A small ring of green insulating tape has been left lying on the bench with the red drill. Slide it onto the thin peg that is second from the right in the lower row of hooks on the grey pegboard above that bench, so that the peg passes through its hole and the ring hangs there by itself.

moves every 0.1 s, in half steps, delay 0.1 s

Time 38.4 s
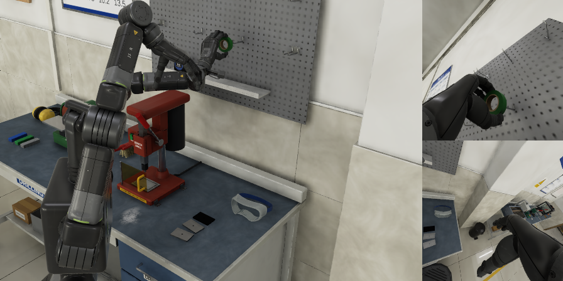C527 R479613558500600500599500512096t515488623i521606624m504606625r487607622l472604602e438623506 L518624713556505583510599487054t515488624i521420625m504418626r487425621l473423609e415654660

L523496527
L524498526503500499500
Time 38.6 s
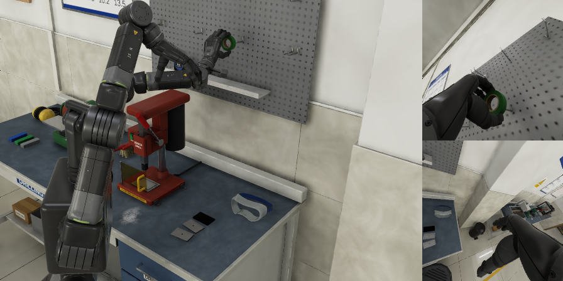C527 R479613558500600500599500512096t515488623i521606624m504606625r487607622l472604602e438623506 L520624715557505582510599487054t515488624i521420625m504418626r487425621l473423609e418654659

L522498524
L524498526
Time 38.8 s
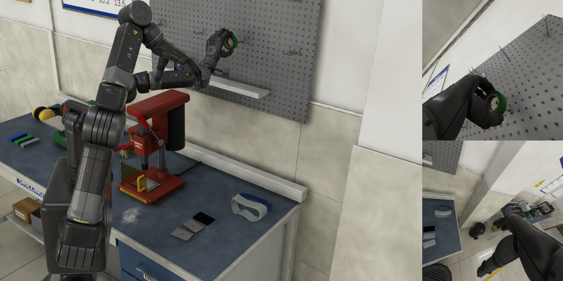C527 R478613558500600500599500512096t515488623i521606624m504606625r487607622l472604602e438623506 L522623718558504582510599487054t515488624i521420625m504418626r487425621l473423609e421653658

L522496524500500500500
L522498524
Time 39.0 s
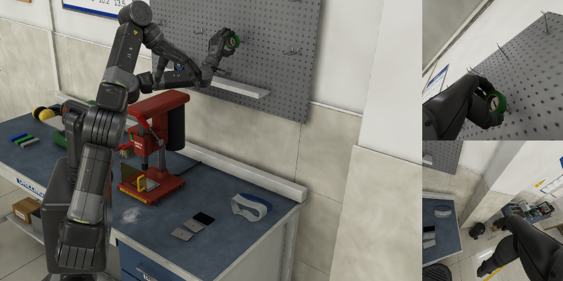C527 R479613558500600500599500512096t515488623i521606624m504606625r487607622l472604602e438623506 L525624721557504582511599488054t515488624i521420625m504418626r487425621l473423609e425654658

L517504521
L514510514
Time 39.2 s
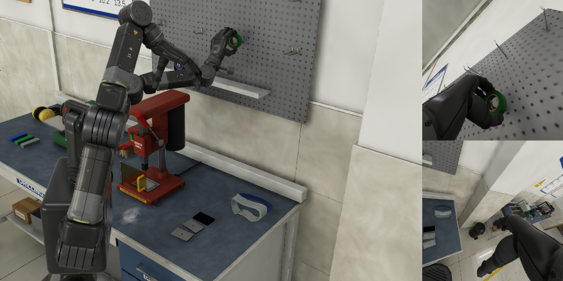C527 R479613558500600500599500512096t515488623i521606624m504606625r487607622l472604602e438623506 L527623724557504582511599488054t515488624i521420625m504418626r487425621l473423609e428654657

L509516508
L507520504
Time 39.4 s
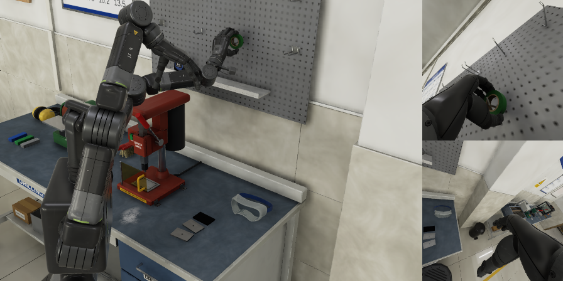C527 R479613558500600500599500512096t515488623i521606624m504606625r487607622l472604602e438623506 L529625726557504582511599488054t515488624i521420625m504418626r487425621l473423609e430655657

L502520504
L502516501
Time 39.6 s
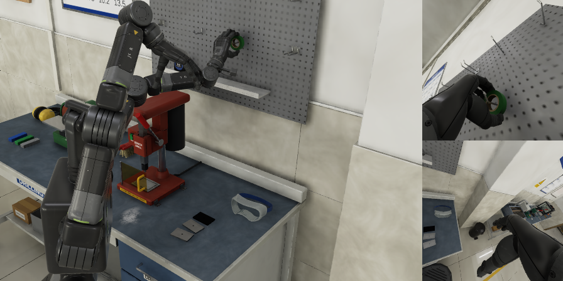C527 R479613558500600500599500512096t515488623i521606624m504606625r487607622l472604602e438623506 L530627727558504582511599488054t515488624i521420625m504418626r487425621l473423609e431656657

L499510497
L499506497
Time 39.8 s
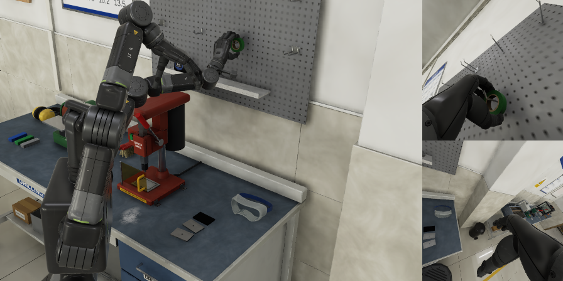C527 R479613558500600500599500512096t515488623i521606624m504606625r487607622l472604602e438623506 L530629727557504582511599488054t515488624i521420625m504418626r487425621l473423609e431657658

hold
hold
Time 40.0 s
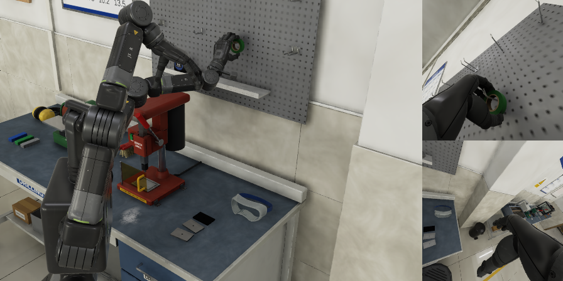C527 R479613558500600500599500513096t515488623i521606624m504606625r487607622l472604602e438623506 L530630727557504582511599488054t515488624i521420625m504418626r487425621l473423609e431658658

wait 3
L498496496
hold
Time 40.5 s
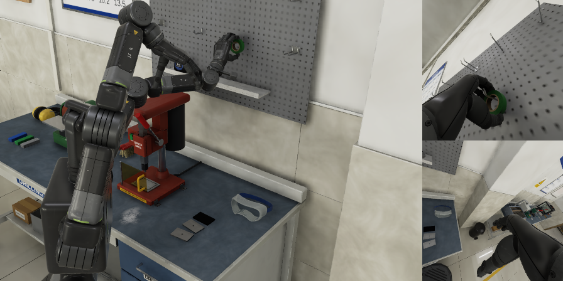C527 R479613558500600500599500512096t515488623i521606624m504606625r487607622l472604602e438623506 L530630727557504582511599488054t515488624i521420625m504418626r487425621l473423609e431658658

L498496496
L498496496
hold
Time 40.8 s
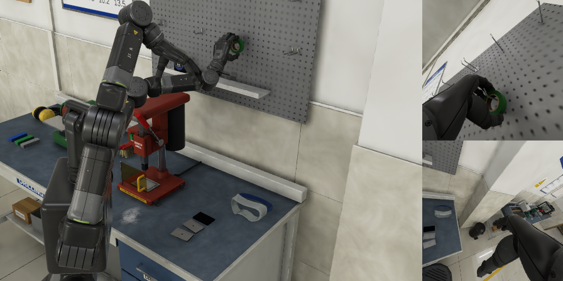C527 R479613558500600500599500513096t515488623i521606624m504606625r487607622l472604602e438623506 L530630727557504582511599488054t515488624i521420625m504418626r487425621l473423609e431658658

hold
L501498498t500486499i499507500m500506499r501501500
Lt500495500i500502500m500502500r501500500
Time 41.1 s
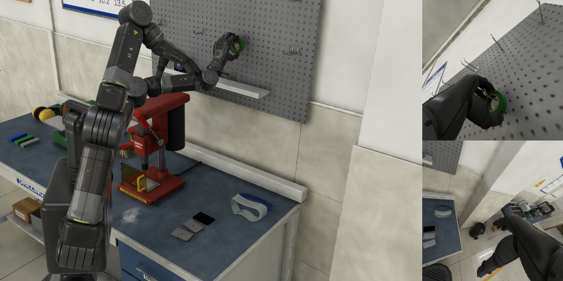C527 R479613558500600500599500512096t515488623i521606624m504606625r487607622l472604602e438623506 L529630727557504582511599488054t515488624i521420625m504418626r487425621l473423609e431658658

Lt500501500i500499500m500499500r500499500l500499500
L501496498t500501500r499498500l500498500
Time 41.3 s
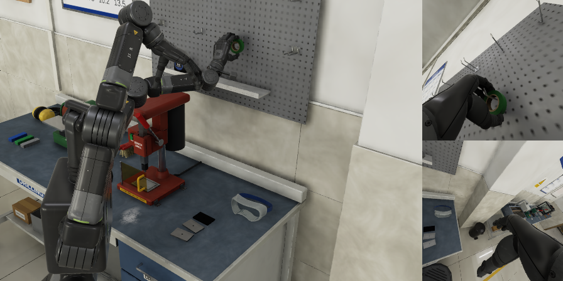C527 R479613558500600500599500512096t515488623i521606624m504606625r487607622l472604602e438623506 L530630728557504582511599488056t515489624i521419625m504418626r488425621l473423609e431658658

L503496499t500501500i500498500m500498500r499498500l500497500
Lt500502500i500497500m500497500r500497500l500497500
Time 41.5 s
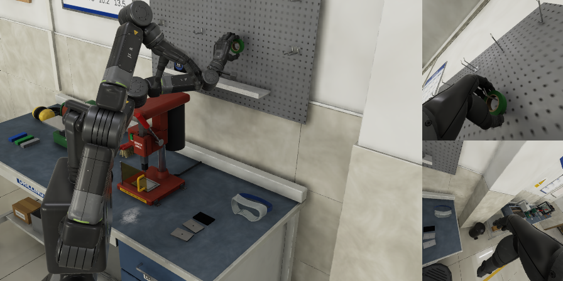C527 R479613558500600500599500512096t515488623i521606624m504606625r487607622l472604602e438623506 L530630728557504582511599488058t515491624i521418625m504417626r487424621l472422609e431658658

Lt500505500i500494500m500494500r500493500l500493500
L498498496t500510500i500490500m500490500r500484500l501488499
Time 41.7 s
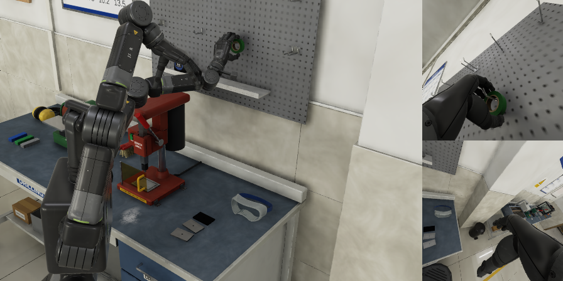C527 R479613558500600500599500513096t515488623i521606624m504606625r487607622l472604602e438623506 L530630728557504582511599488061t515492624i521416625m504415626r487422621l472420609e432658658

L496496492t500514500i500487500m500486500r500480500l500485497
L492496490t500513500i500486500m500487500r501482500l500487496
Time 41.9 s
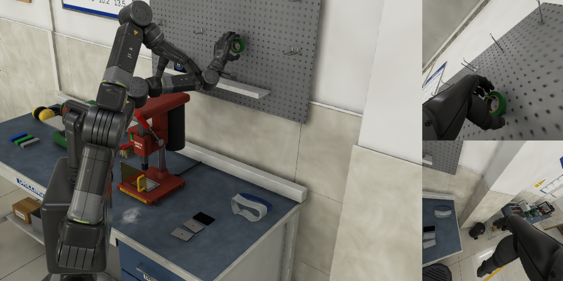C527 R479613558500600500599500513096t515488623i521606624m504606625r487607622l472604602e438623506 L530630728558504582511599488074t515498624i521410626m504409626r487412622l473411609e432658658

L486492481l499491496
L478492471r500495500l500494497
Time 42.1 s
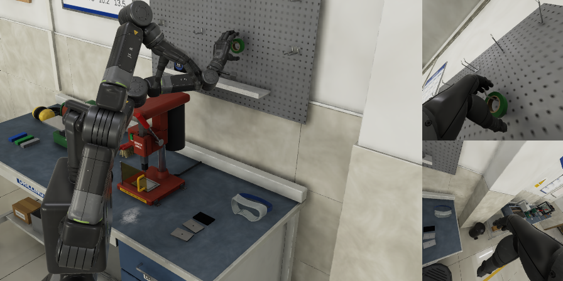C527 R479613558500600500599500512096t515488623i521606624m504606625r487607622l472604602e438623506 L529630727557504582511599488093t515507624i521399626m504400626r487400622l472402606e431657658

L466490453e450486507
L453490437
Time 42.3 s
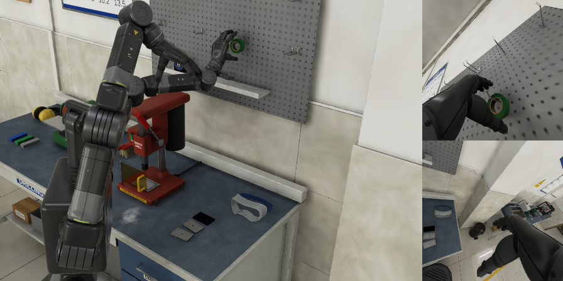C527 R479613558500600500599500512096t515488623i521606624m504606625r487607622l472604602e438623506 L527629724557504582511599488095t515508624i521398625m504398626r488398622l472401605e428657659

L442490425
L440492421
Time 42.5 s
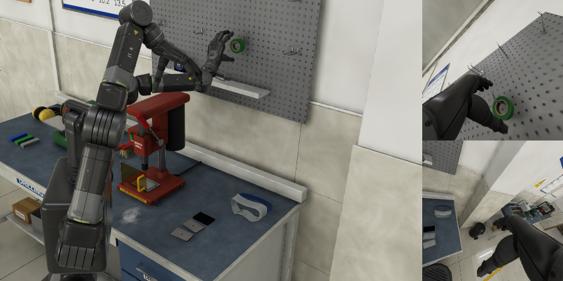C527 R479613558500600500599500512096t515488623i521606624m504606625r487607622l472604602e438623505 L522628718557504582511599488095t515508624i521398625m504398626r487397622l473400604e422655659

L449496432
L464498449
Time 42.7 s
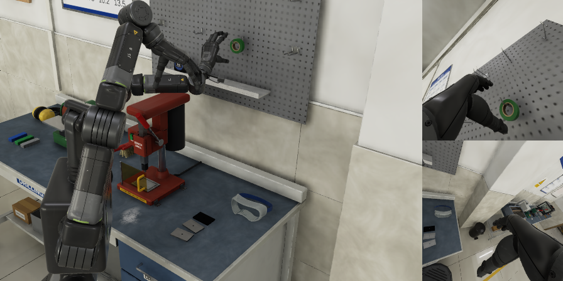C527 R478613558500600500599500513096t515488623i521606624m504606625r487607622l472604602e438623505 L516628710558504582511599488095t515509624i521398625m504398626r487397622l473399604e414655661

L481500471
hold
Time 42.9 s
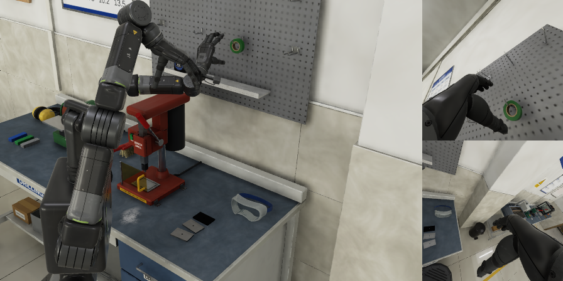C527 R478613558500600500599500513096t515488623i521606624m504606625r487607622l472604602e438623505 L513628706557504582511599488095t515509624i521398625m504398626r487397622l473399604e410656662

L502498497
hold
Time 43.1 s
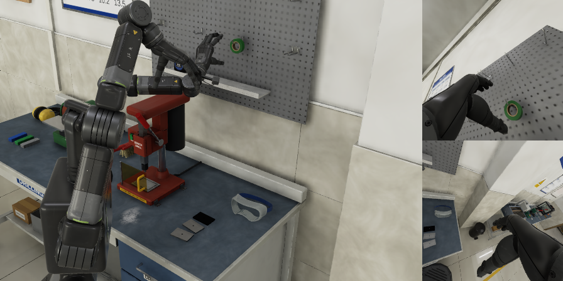C527 R478613558500600500599500512096t515488623i521606624m504606625r487607622l472604602e438623505 L512628705557504582511599488095t515509624i521398625m504398626r487397622l473399604e409656662

hold
hold
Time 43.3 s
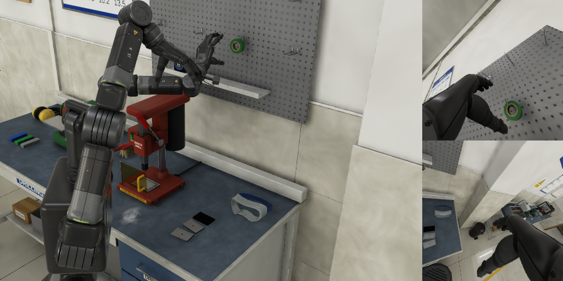C527 R478613558500600500599500513096t515488623i521606624m504606625r487607622l472604602e438623505 L513628706557504582511599488095t515509624i521398625m504398626r487397622l473399604e409656662

hold
hold
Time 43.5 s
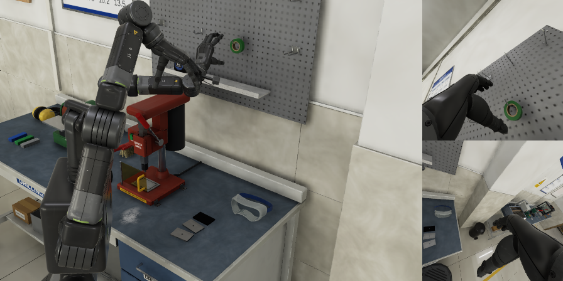C527 R478613558500600500599500513096t515488623i521606624m504606625r487607622l472604602e438623505 L513628705557504582511599488095t515509624i521398625m504398626r487397622l473399604e409656662

hold
hold
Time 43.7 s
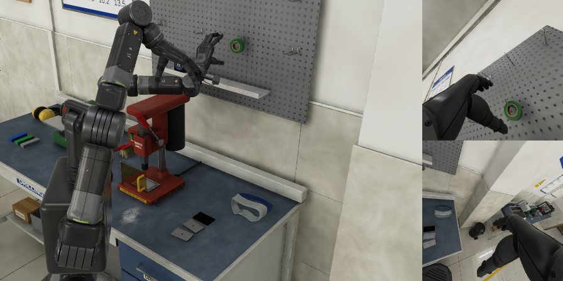C527 R478613558500600500599500513096t515488623i521606624m504606625r487607622l472604602e438623505 L513628705557504582511599488095t515509624i521398625m504398626r487397622l473399604e409656662

hold
hold
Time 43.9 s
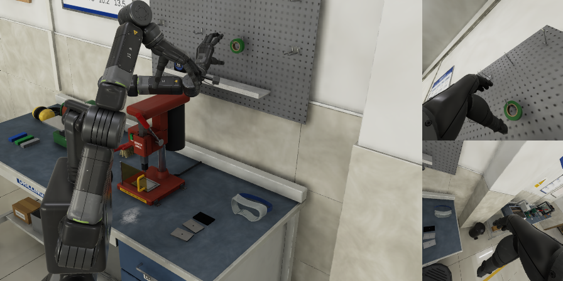C527 R478613558500600500599500513096t515488623i521606624m504606625r487607622l472604602e438623505 L513628706557504582511599488095t515509624i521398625m504398626r487397622l473399604e409656662

done
